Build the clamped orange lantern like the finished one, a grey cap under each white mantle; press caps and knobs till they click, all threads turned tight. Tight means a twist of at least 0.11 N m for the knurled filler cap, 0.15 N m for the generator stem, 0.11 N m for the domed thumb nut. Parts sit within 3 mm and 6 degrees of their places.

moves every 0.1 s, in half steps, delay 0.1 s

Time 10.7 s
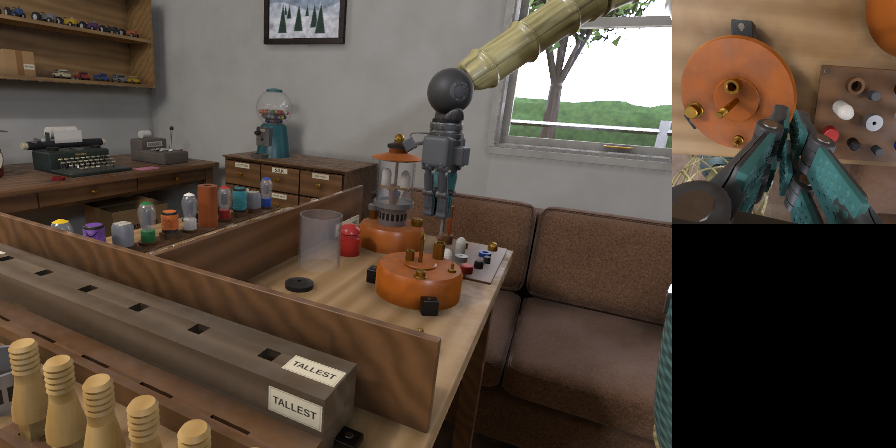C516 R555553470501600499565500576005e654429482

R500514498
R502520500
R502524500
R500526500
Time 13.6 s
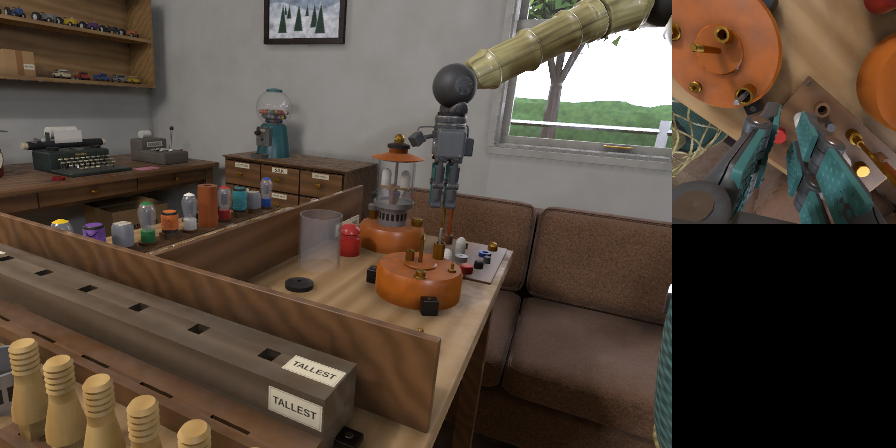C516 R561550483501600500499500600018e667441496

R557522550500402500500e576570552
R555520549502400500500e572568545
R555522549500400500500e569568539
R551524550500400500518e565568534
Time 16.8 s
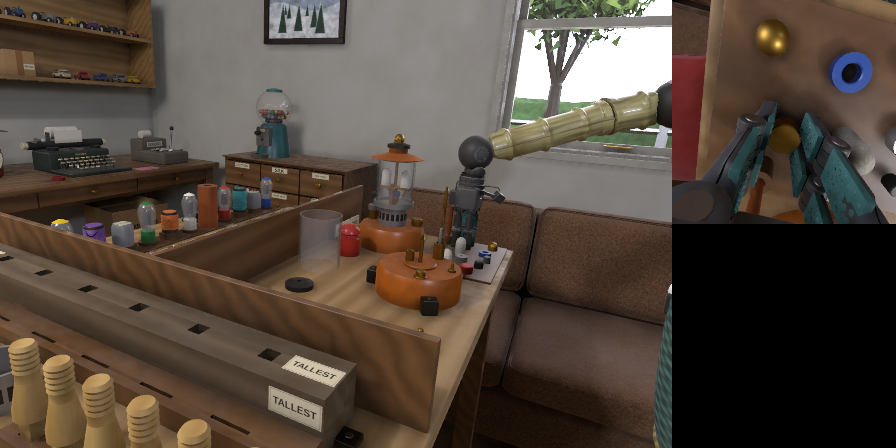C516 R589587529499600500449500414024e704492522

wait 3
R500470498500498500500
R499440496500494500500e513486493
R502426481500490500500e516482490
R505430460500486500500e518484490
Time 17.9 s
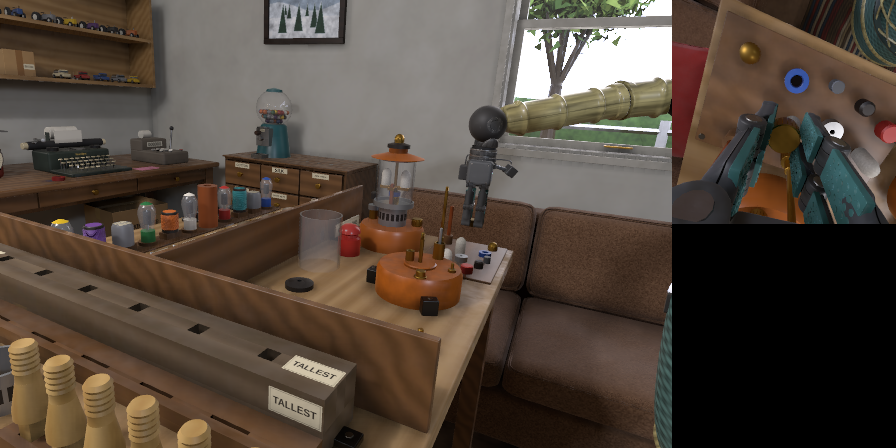C516 R590567515499600500465500406024e708486519

R472470379498464499500e456466498
R464476381498464499500e438460498
R454480383498464500500e423456497
R446484383498462500500e408454495
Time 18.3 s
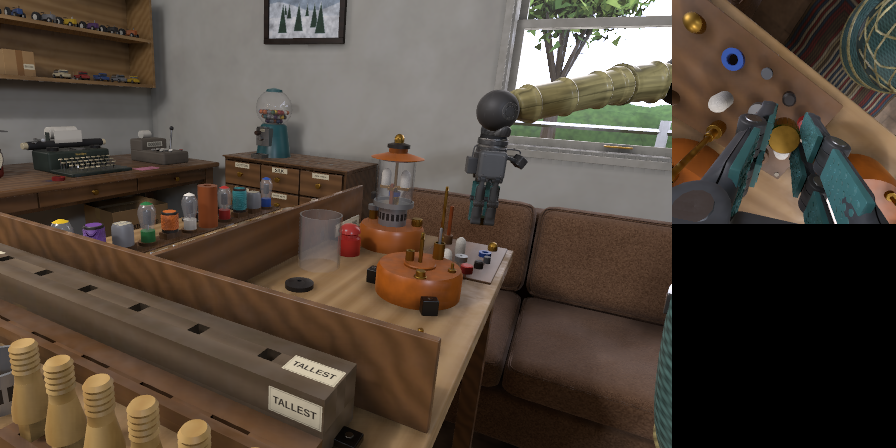C516 R585560490499600501490500401024e699477517

R439488387498462500500e395456492
R431494391498462500500e384462488
R422500397498464500500e375468484
R416504403498466500500e368474480
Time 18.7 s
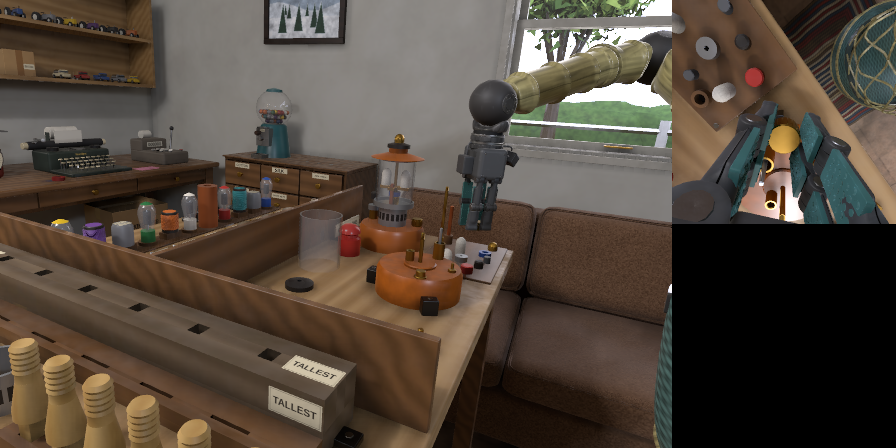C516 R573557466499600500518501402024e677467515

R407514409498470500500e361486477
R405524420498472500500
R411536437498476500500
R425544454499480502500
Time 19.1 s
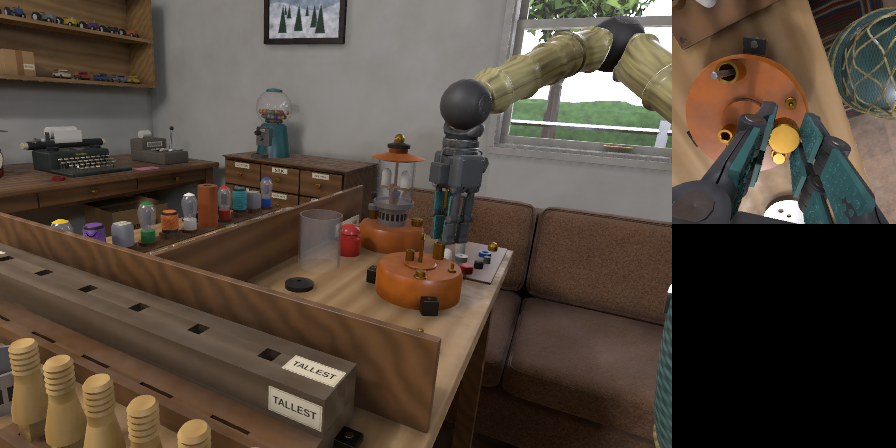C516 R554559447500600500540500408024e648463510

R453542474499488502500
R477532489499494502500
R493518497e489516507
hold
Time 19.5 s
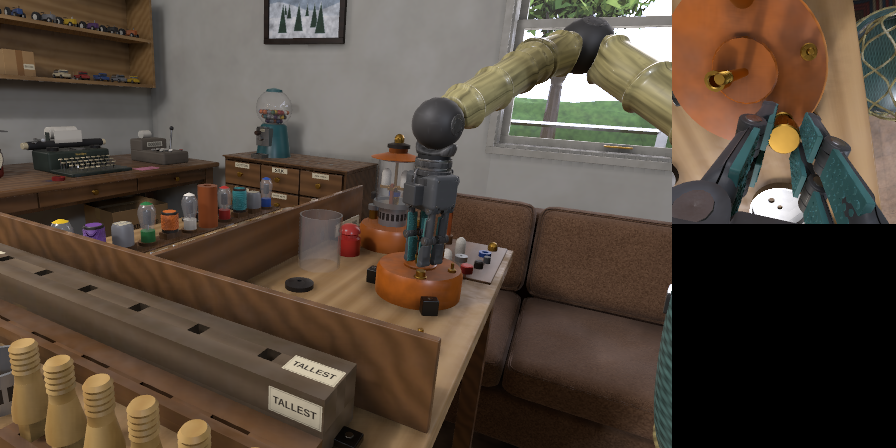C516 R543567440500600499549499413024e633466507

hold
hold
R498504499
R498510500
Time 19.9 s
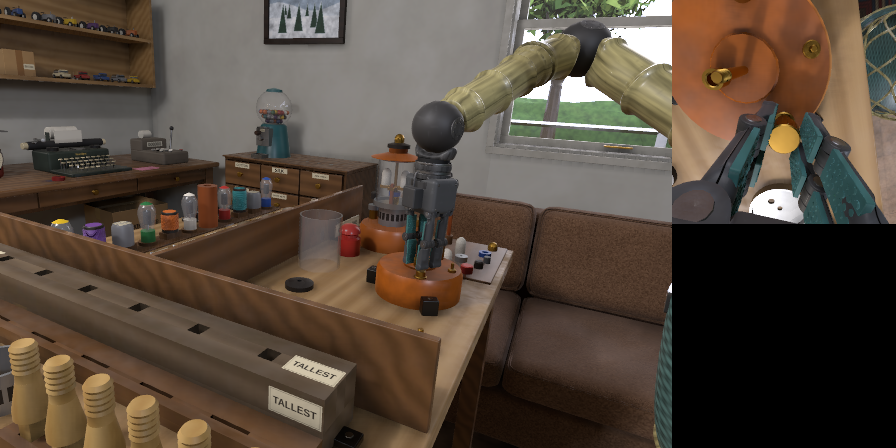C516 R543568440499600499549500413024e633467508

R500514500
R500514500
R500512500
R500510500500506500500
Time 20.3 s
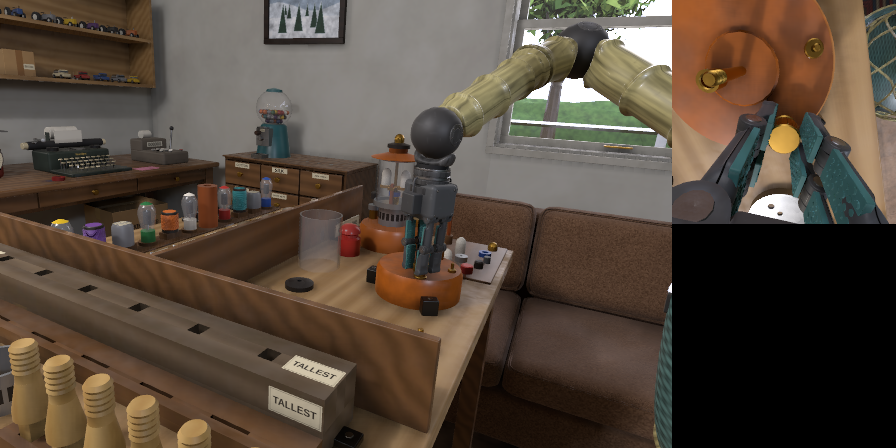C516 R543571440500600499549499413024e632468508

R500506500500542500500
R498504500500582500500e498472482
R498504500500602500500
R500504500500606500500e495460470
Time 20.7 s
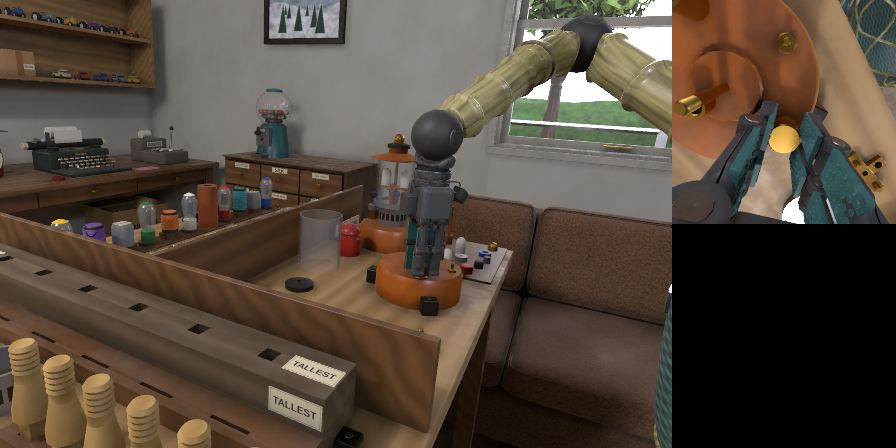C516 R543572440499600499511499401024e631465506

R500504500500608500500
R500504500500610500500e494454464
R500504500500612500500
R500504500500612500500
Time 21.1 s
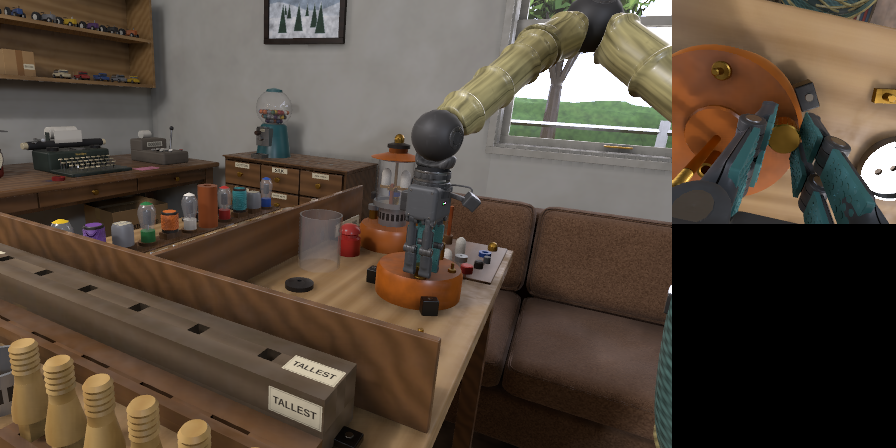C516 R543572440499600500436499423024e631455499

R500504500500612500500e488446447
R500504500500614500500
R500504498500616500500e483444436
R500504498500616500500
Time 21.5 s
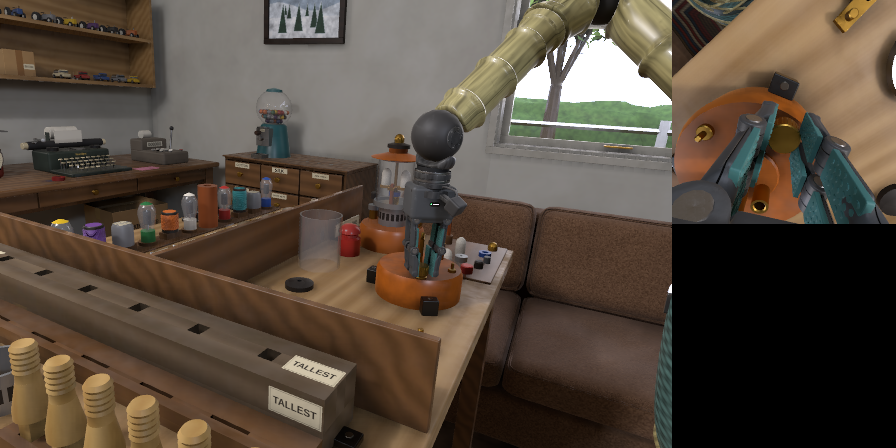C516 R543572440500600500400500496024e628444488

R500504498500616500500
R500502498500616500500e476446415
R500502498501616498500
R500502498500616498500
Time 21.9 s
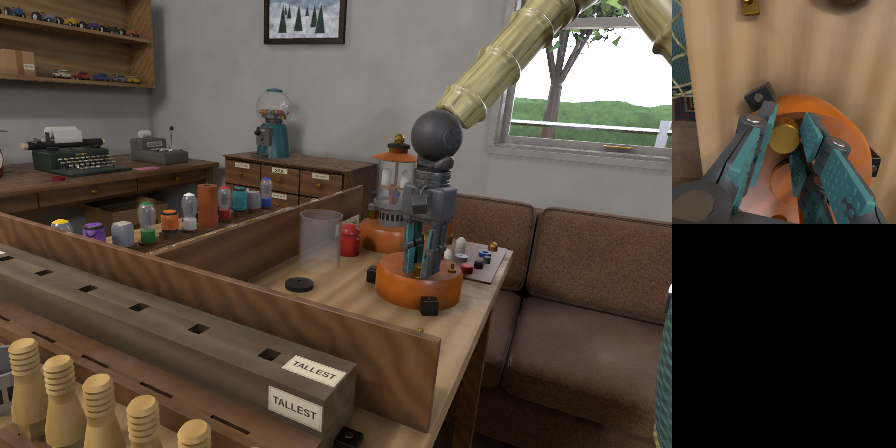C516 R543572440500600500432500574024e625432472

R500502498500618500500e476458405
R500502498501616498500
R500502498500616498500
R500502498500616500500
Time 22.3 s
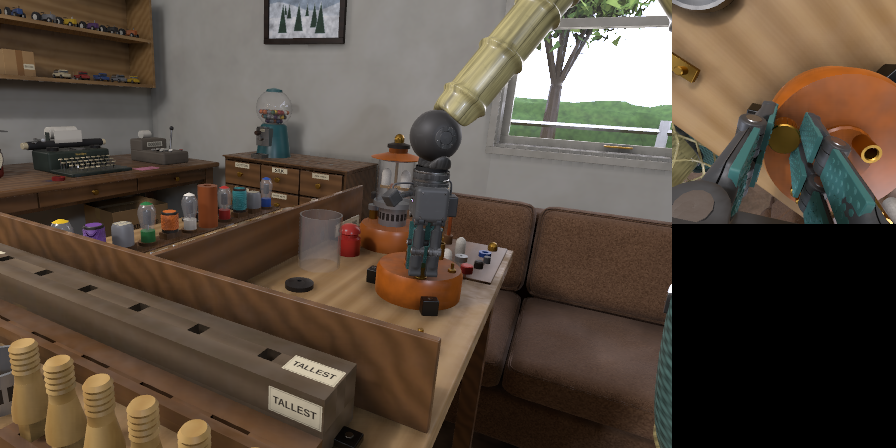C516 R543572440501600499512501599024e620422452

R498502499500616500500
R498500499500616498500e472486408
R498500499500614498500
R498500499500614500500
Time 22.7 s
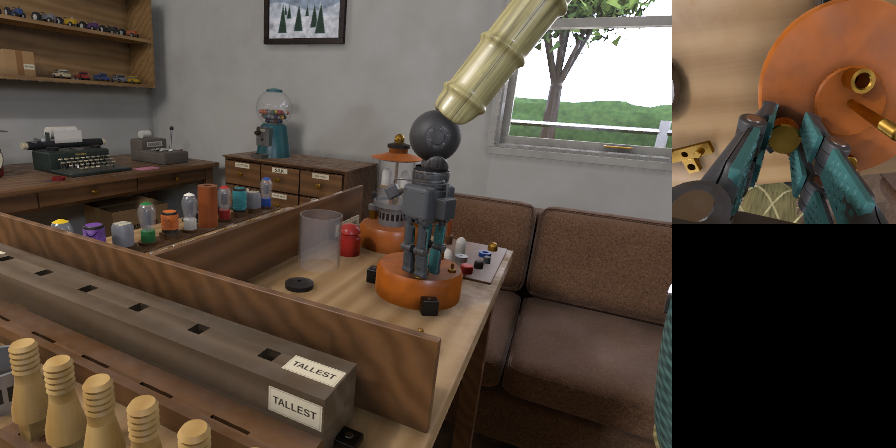C516 R543572440501600499584500554024e614418431

R498500499502610500500e471498412
R498500499502602500500e479502435
R498500499500592500500e489502462
R498500499500558500500
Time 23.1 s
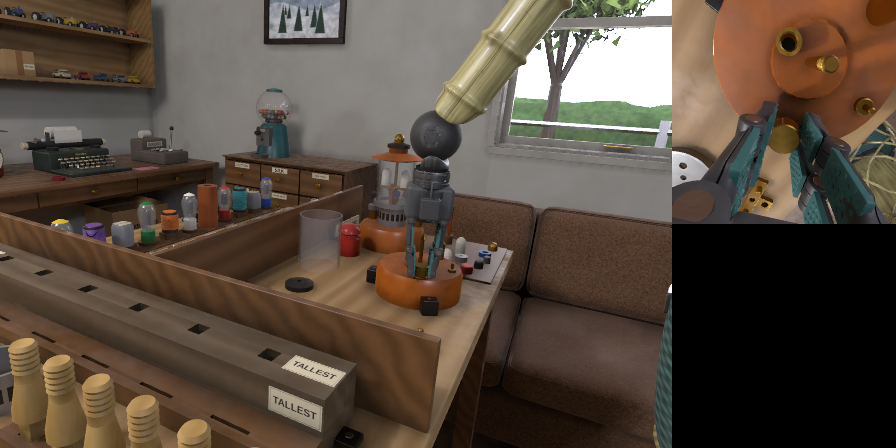C516 R543572440500600499598500478024e609417415

Re497500495
R498500499500502500500
hold
R498500499500500500511
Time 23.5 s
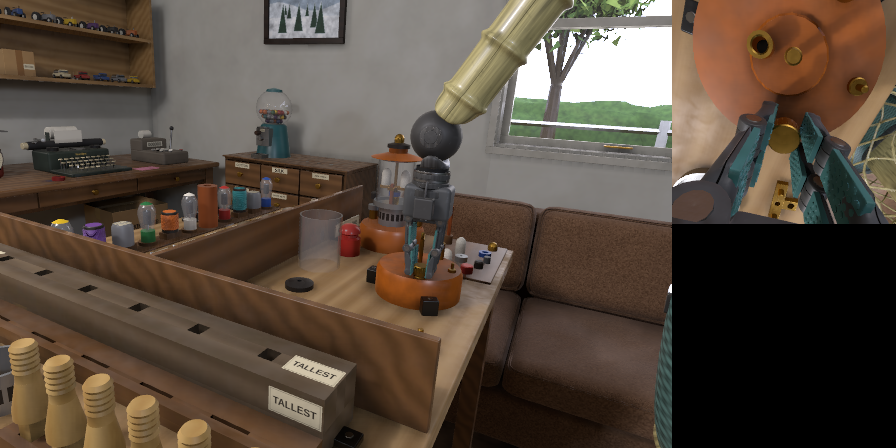C516 R543572440500600499592500461024e609417412

hold
hold
hold
R500500498500494500500
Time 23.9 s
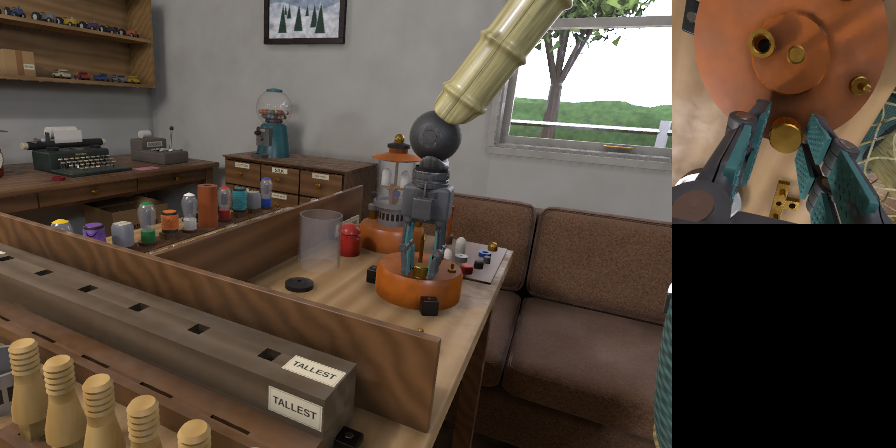C516 R543572440500600499592500461035e608417412

R500500500500458500500
R500500500500416500500
R502500500500394500500
R502498500500390500500e528506592
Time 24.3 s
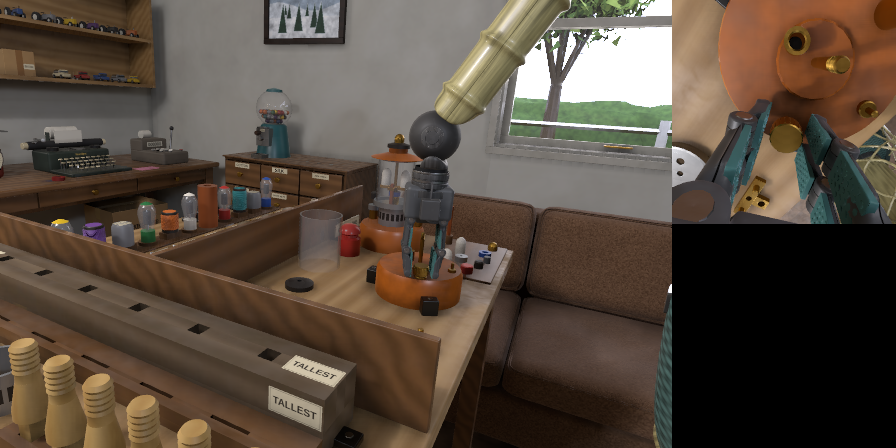C516 R543572440500600499600500502035e610417419

R500498500500392500500
R499500502500392500500
R500500500500392500500
R500500498500392500500e525524591
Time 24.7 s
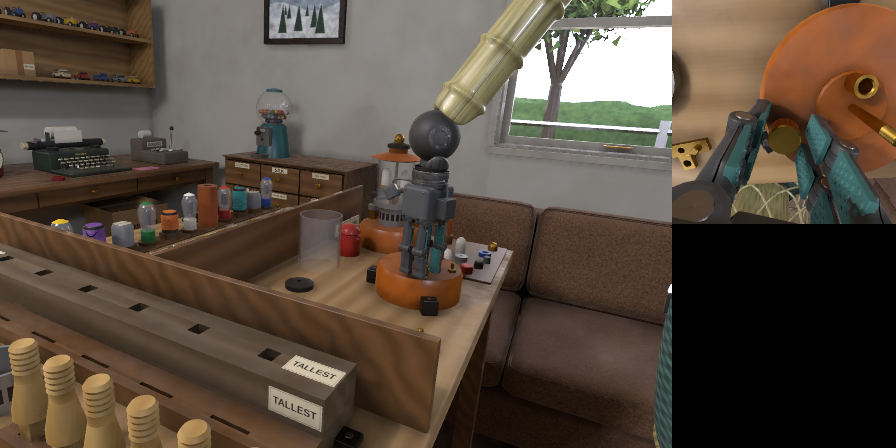C516 R543572440501600499567500574035e616419438

R500500500500392500500
R500500500500392500500
R500500500500392500500e523538589
R501500498500392500500
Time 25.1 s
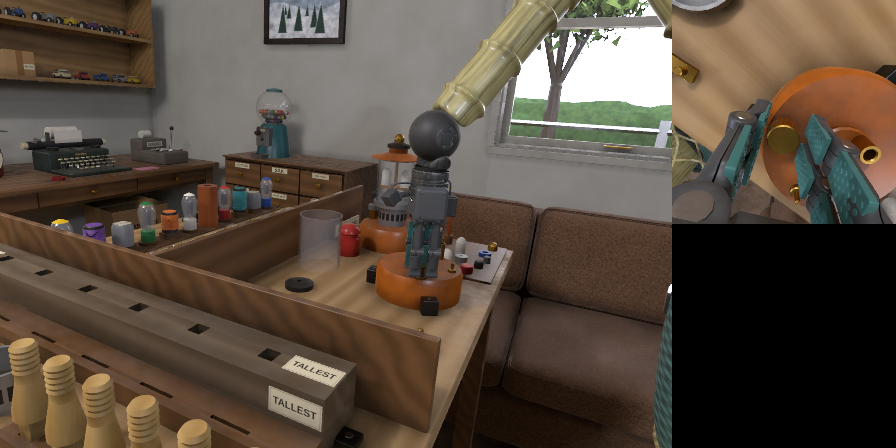C516 R543572440501600500491500600035e621425457

R500500500500392500500
R500500500500392500500e517550582
R500500498500392500500
R500500500500392500500e517556574
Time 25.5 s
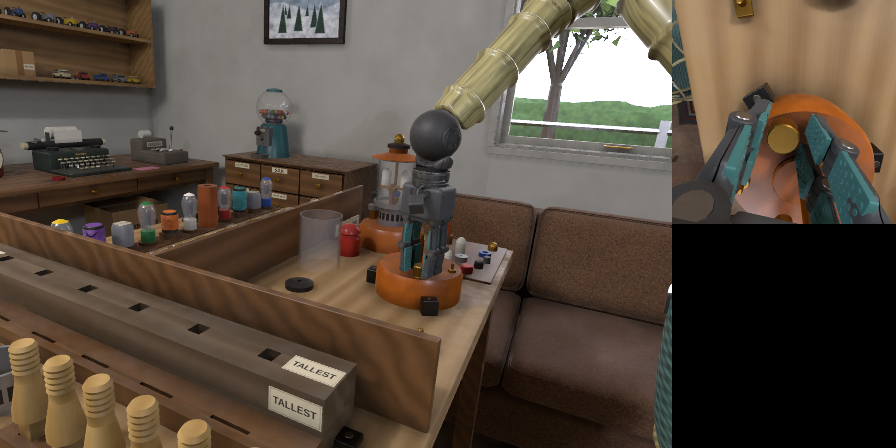C516 R543572440500600500422500562035e625434476

R500500500500392500500
R502500500500392500500
R501500498500390500500e511556557
R500500498500390500500
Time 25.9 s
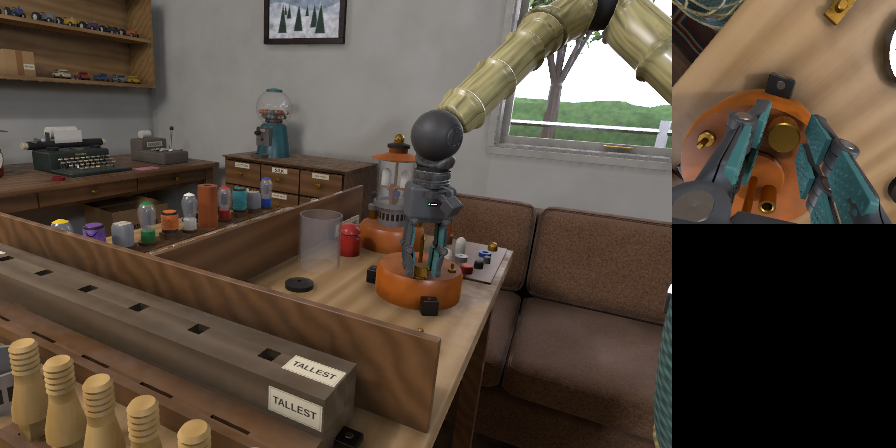C516 R543572440500600501401500486035e629446490

R500502500500392500500
R500502500500392500500e509554545
R500500498500390500500
R500500500500392500500
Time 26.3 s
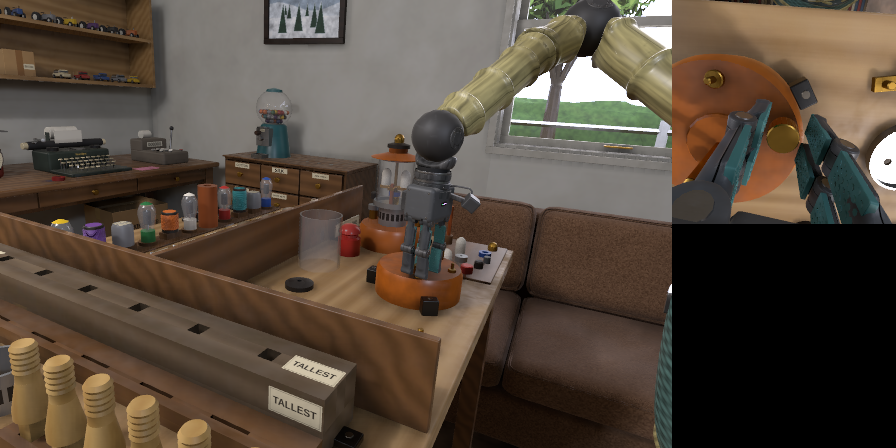C516 R543572440499600500443499418035e631457500

R500500500500394500500e505548532
R500500500500396500500
R500500500498396500500e504544528
R500500498500396500465e502544526
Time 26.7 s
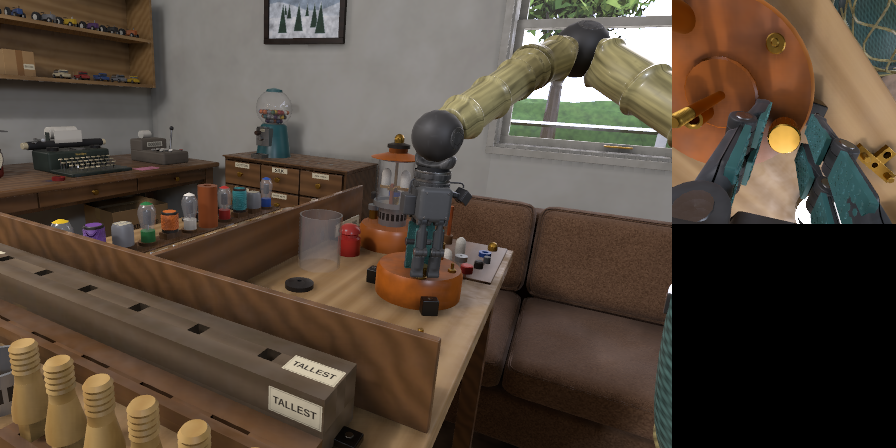C516 R543572440499600499518499402035e632467507

R500502498500426500500
R500502500500468500500
hold
R500500500500502498500
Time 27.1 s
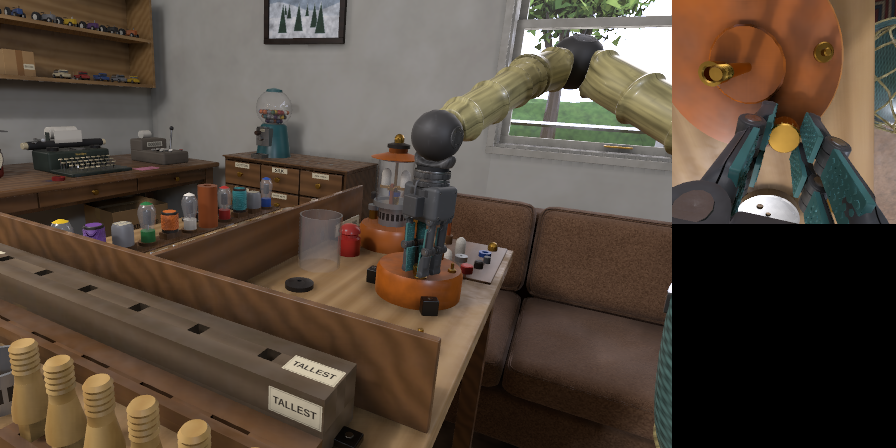C516 R543572440499600499558500419025e632474511

R500500500500532498500e499494496
R500500500500574500500
R500500500500600500500e497466480
R500500500500606500500
